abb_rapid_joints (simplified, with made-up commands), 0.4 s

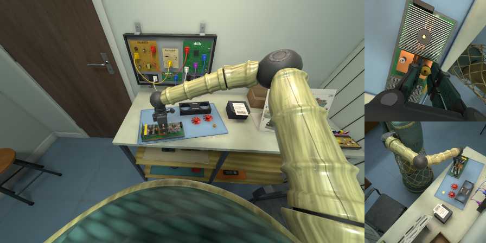R joints 106 -3 66 99 -77 -64 -24, 569 270 71, -1 0 -100, -87 -49 1, 21. Torso joints 717. Camera 126 21 681, 65 18 -74, 27 -96 0
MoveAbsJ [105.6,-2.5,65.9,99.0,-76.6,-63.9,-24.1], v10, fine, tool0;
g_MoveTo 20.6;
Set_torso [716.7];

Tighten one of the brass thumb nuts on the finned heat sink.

MoveAbsJ [108.7,-3.9,62.9,99.0,-73.3,-60.3,21.2], v40, fine, tool0;
g_MoveTo 18.2;
